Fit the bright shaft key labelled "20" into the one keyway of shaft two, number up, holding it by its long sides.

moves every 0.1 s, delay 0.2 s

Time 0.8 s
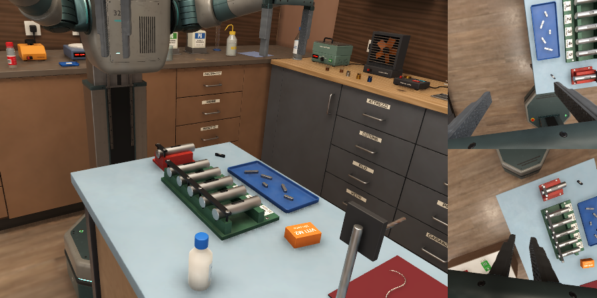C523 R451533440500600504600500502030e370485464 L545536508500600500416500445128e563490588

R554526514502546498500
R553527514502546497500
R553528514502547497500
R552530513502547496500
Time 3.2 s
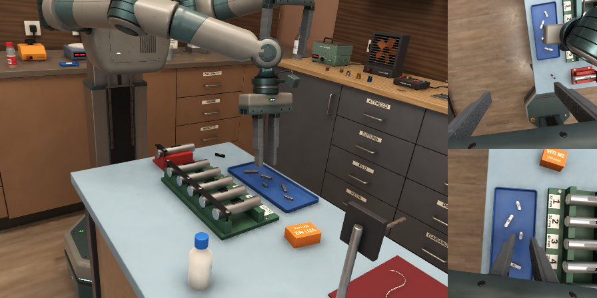C523 R534597457508597477412496452030e446512490 L545536508500600500416500445128e563489588

hold
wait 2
R496498501
hold
hold
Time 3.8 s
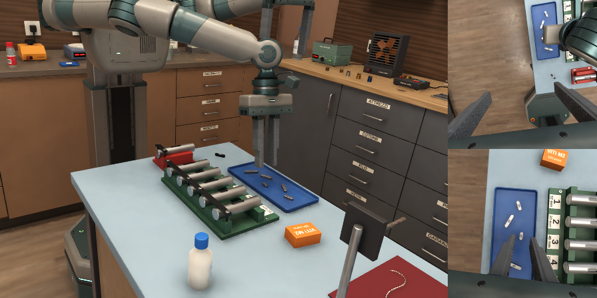C523 R534597457508597477412496452030e446513490 L545536508500600500416500445128e563489589

R497498501
hold
hold
hold
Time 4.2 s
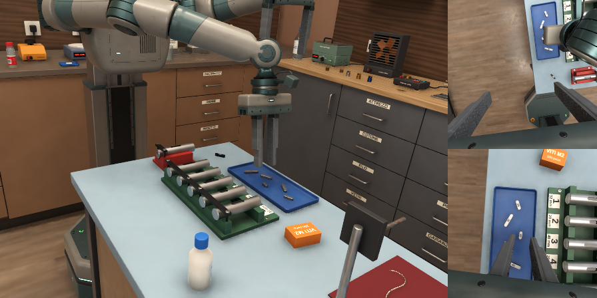C523 R533597457508597477412496452030e446512489 L545536508500600500416500445128e563489589

R501507498499500500489
R503515494499499500500
R504523494
R503524494
R502522497
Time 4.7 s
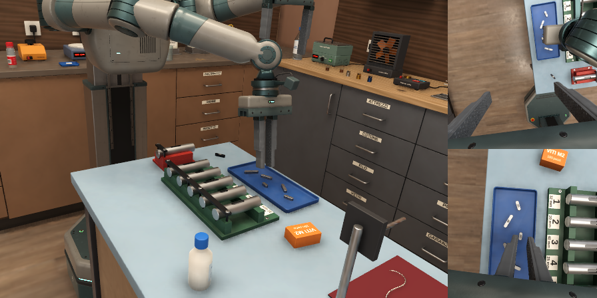C523 R534597457508597477412496452019e447514490 L545536508500600500416500445128e563489588

R500517499
R498512500
R498508500
hold
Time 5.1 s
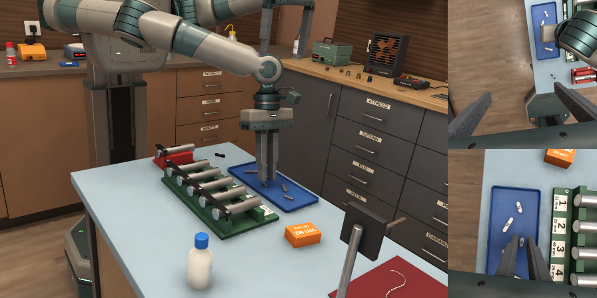C523 R535605455508597477413496452019e449520492 L545536508500600500416500445128e563489588

R498502501
hold
hold
hold
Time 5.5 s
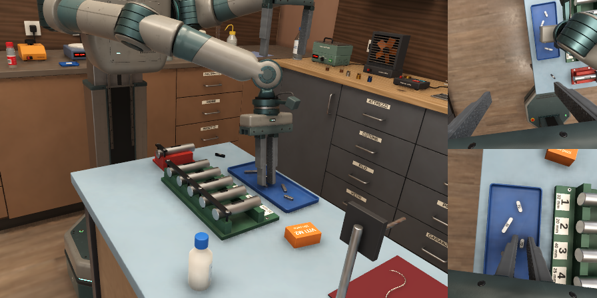C523 R535608455508597477413496452019e449522492 L545536508500600500416500445128e563489588

hold
R498499500
R498499500500500500481
hold
hold
